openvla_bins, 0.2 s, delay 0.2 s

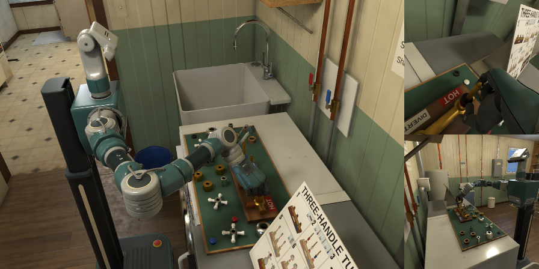R 187 188 1146, 26 71 66, 59 42 -69, 8, tips 17 30 107, 18 62 108, 6 45 64, -10 42 57, -21 41 52. Base. Camera 903, -6 -83 -55

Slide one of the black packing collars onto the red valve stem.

128 129 128 128 128 128 0 128 128 128 128 128 128 128 128 128 128 128 128 128 128 128 128 128 128
